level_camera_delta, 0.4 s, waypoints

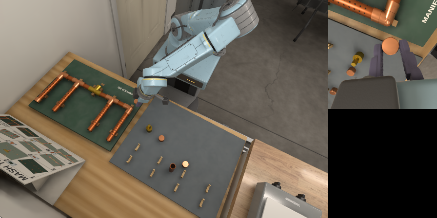R -57 779 444, -34 94 -1, -8 -2 100, 26. Base. Camera 883, 6 88 47, 100 -7 0

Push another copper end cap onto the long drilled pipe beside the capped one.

R442467504510467460474
